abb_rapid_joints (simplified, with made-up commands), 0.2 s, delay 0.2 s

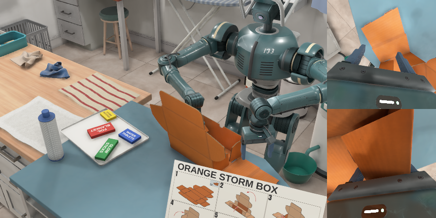R joints 81 22 -89 86 -100 94 -107, 484 -92 21, -2 -13 -99, -15 -98 13, 84. L joints 109 41 -113 86 -74 83 -96, 516 242 121, -2 2 -100, 68 -73 -3, 87. Torso joints 475. Base. Camera 1574 720 1086, -63 -55 -55, -64 77 -4
T_ROB_R: MoveAbsJ [80.9,21.9,-89.4,85.8,-100.3,93.8,-107.4], v10, fine, tool0;
T_ROB_R: g_MoveTo 84.2;
T_ROB_L: MoveAbsJ [109.2,40.9,-112.8,85.6,-74.5,83.1,-96.4], v10, fine, tool0;
T_ROB_L: g_MoveTo 87.5;
Set_torso [475.0];
Set_base [0.0,0.0,0.0];

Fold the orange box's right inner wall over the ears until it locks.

T_ROB_R: MoveAbsJ [79.6,21.3,-90.3,84.4,-101.0,92.6,-108.1], v40, fine, tool0;
T_ROB_L: MoveAbsJ [109.6,34.4,-112.4,83.7,-71.5,83.5,-74.5], v150, fine, tool0;
T_ROB_L: g_MoveTo 110.0;
Set_base [-0.1,0.0,0.0];
